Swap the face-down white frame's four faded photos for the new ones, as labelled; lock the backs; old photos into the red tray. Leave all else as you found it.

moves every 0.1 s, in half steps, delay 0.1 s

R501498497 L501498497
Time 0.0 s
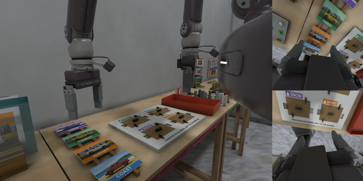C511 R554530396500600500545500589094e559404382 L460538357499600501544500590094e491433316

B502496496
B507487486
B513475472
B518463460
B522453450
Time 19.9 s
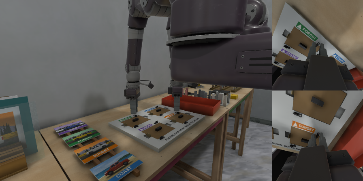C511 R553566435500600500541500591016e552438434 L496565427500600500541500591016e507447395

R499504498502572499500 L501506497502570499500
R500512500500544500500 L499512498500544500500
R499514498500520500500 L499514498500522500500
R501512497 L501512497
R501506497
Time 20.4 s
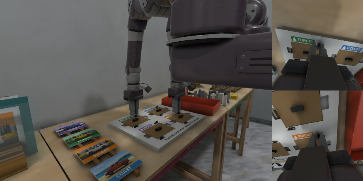C511 R553569435500600500572500569016e552441435 L495569427500600500572500569016e507449396

hold
hold
L500498500
L501500502499500498500
L503500503
L503498501
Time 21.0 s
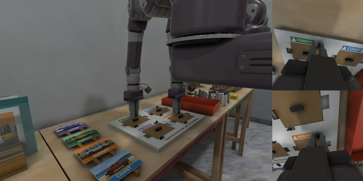C511 R553569435500600500572500569016e552442435 L496569428500600500572500569016e507450396

hold
hold
hold
R502498499500458500484 L500498500500456500484
R503498501500414500500 L501498502501412502500
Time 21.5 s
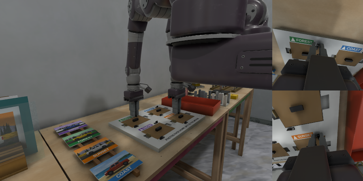C511 R553569435500600500563500577003e552442435 L496569428501600500563500578006e507450396

R501498502499396503500 L503498501501396502500
R501498502499396503500 L502498504501396502500
R499498503501394502500 L502498504500394500500
R498498501500394500500 L502498504501394502500
R498498501500396500500e495502504 L502498504501394502500e503502501
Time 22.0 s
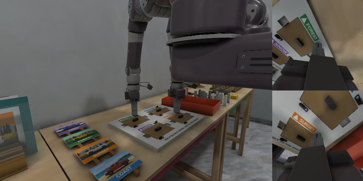C511 R553569436500600500471501596002e553442435 L496569429500600500471500596003e507451396

R498498501501404502500 L500498504501402502500
R497498499501440502500 L501498502500440500500
L500498500502476499500
R499498498500496500500
hold
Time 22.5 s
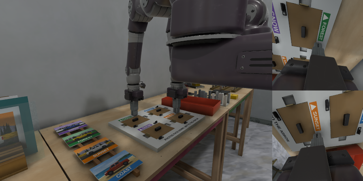C511 R553569436500600500431500573002e552442436 L496569429500600500430500572002e507451396

L502498499500500500500
hold
hold
R499498498500500500540 L502498499500500500540
R499498498500500500540 L502498499500500500540
R499498498500500500540 L502498499500500500539
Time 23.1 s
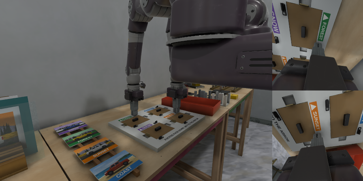C511 R553569436500600500431500573016e552442436 L496569429500600500431500572025e507451396

R501500497500500500517
hold
R501498497
R499496498500502500500 L499496498500502500500
R501484497500516500500 L499484498500516500500
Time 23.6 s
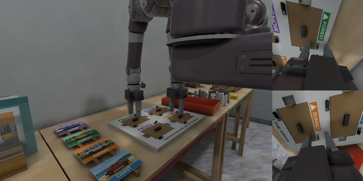C511 R553569436500600500431500573048e552441436 L496569429500600500431500572048e507451396

R499472498500530500500 L500472496500530500500
R490474502500536500500 L501474484500536500500
R477484506500538500500 L502484471500538500500
R462492513500538500500 L503494448500538500500
R454496519500538500500 L503498435499538498500
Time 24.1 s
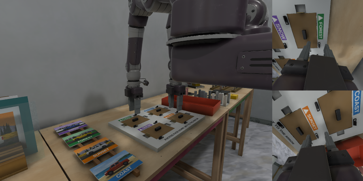C511 R549564437500600500455500589048e551437433 L496564425499600500454499589048e507444394

R451498518500540500500 L502504437499540498500
R449500519500540500500 L503508448500544500500
R449502519500538500500 L502506471500560500500
R452502520503538501500 L502500490500578500500
R459504517503538501500 L501498497499586498500
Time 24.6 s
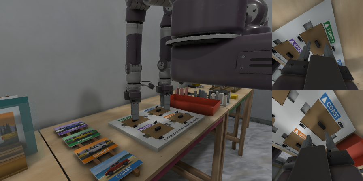C511 R536565443500600499490501600048e546439432 L496565413500600501500499600048e505441393

R470504512500544500500 L501498497499588498500
R483502506500562500500 L501498497500588500500
R496500500500582500500 L502498499500582500500
R499498498503592501500 L502498499500552500500
R502496499503586501500 L500498500500520500500
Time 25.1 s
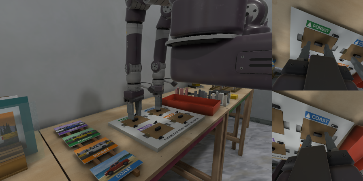C511 R530566445500600500547500588048e545441432 L497565413500600500570500571048e505441393

R501498497500554500500
R501498497500520500500
hold
hold
R502502499 L502504499
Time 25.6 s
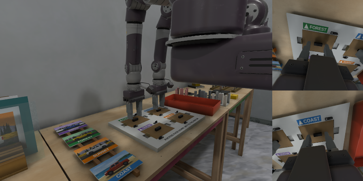C511 R530566445500600500573500568048e545441432 L496565413500600500573500569048e505441393

R502508499 L503508501
R500514500 L503514501
R500516500 L502516499
R501514497 L502514499
R501508497 L500508500
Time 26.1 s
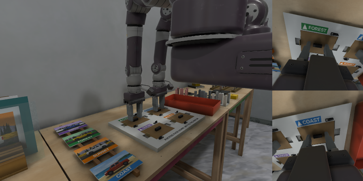C511 R530569446500600500573500568048e544444433 L497569414500600500573500569048e505445394

hold
hold
hold
R500498500500498500475 L502498499500498500475
hold
hold
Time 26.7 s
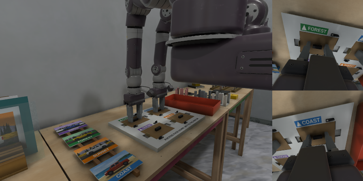C511 R530570446500600500572500569033e544445433 L497570414500600500572500569033e505445394

R501498497
hold
hold
R502494499 L501494497
R502490499 L501490497
R502482499 L502482499
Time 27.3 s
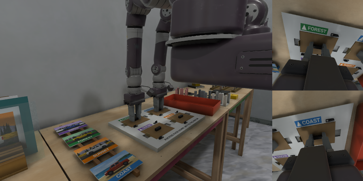C511 R530569446500600500572500569031e544444433 L497569414500600500572500569031e505445394

R501474502 L500476500
R495476509 L495476509
R484482518 L484482518
R461486540 L461486540
R441490558 L442490560
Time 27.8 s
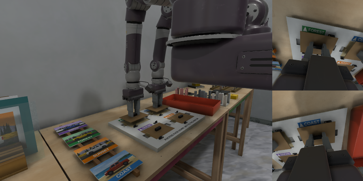C511 R527564451500600500572500569031e545441433 L493564419500600500572500569031e504442393

R429496570 L430496572
R424504574 L426502574
R432514567 L433514566
R446524551501502502500 L447524553
R467532533 L465532534
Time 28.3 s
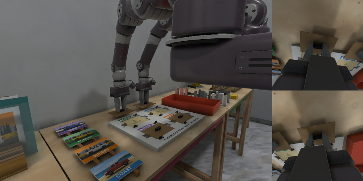C511 R509567469501600499573500569031e542455438 L475566437501600499572500569031e497459393

R483536516 L482536517503502501500
R494528505 L496528506
R497514499 L501514502
R501504497 L502504499
hold
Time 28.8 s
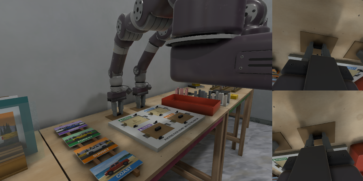C511 R506573471500600500573500569031e541464439 L473572439500600500573500569031e496468393

hold
hold
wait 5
R501500497500500500510 L503500497500500500510
R501500497500500500509 L503500497500500500509
hold
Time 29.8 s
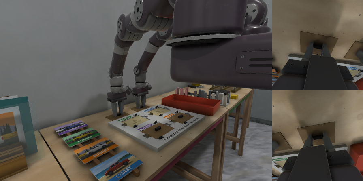C511 R506573471500600500573500569040e541464439 L473573439500600500573500569040e496468393

hold
R502488499 L501488497502502499500
R502474499 L501474497502508499500
R501470497 L501460497500518500500
R503480497 L501452497500530500500
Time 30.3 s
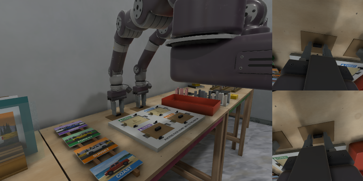C511 R506569471500600500573500569040e541460438 L473568439500600500577500564040e496463393

R506486493 L503456492500536500500
R507484490 L506472480500536500500
R510482482 L513486457500536500500
R512482474 L520488429500536500500
R515482467 L527490411500536500500
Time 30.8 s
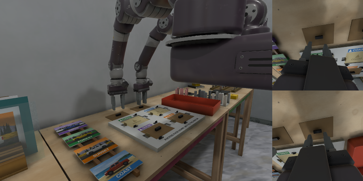C511 R508565468500600500573500568040e541454437 L475561430500600501594500534040e496449391

R517484459 L529496405500536500500
R519488454 L529500405497536499500
R519496450 L529502405497536499500
R519500445 L529502405499536498500
R519500445 L529502405500536500500
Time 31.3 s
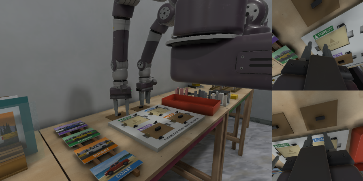C511 R513564455500600500573500569040e541446432 L483562405500600501600500500040e494438386

R519500445 L528500408500536500500
R519500445 L528500408497536499500
R518500448 L530502407497536499500
R517500450 L530502407500536500500
R515502456 L528504408500536500500
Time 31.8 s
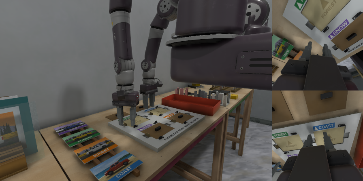C511 R517564441500600500573500569040e539442426 L490562380500600501594500467040e490435381

R511504466 L528508408500536500500
R510506473 L529508410500536500500
R506504484 L529508410500536500500
R505502491 L527508415498536501500
L523506430498536501500
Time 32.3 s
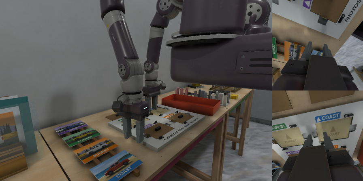C511 R519566435500600500573500569040e538442423 L498565356500600501578501437040e481442374

R502500499 L517504455500528500500
L509502481
hold
L500498500498500501500
hold
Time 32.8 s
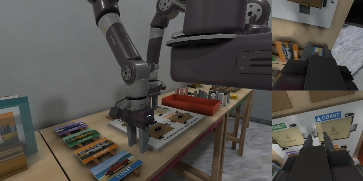C511 R519566435500600500573500569040e538442423 L499566350500600500569500428040e477446370

hold
R501502497500500500475 L500504500500500500494
R501506497 L501510502
R502512499 L500518500500502500500
R502516499 L500524500
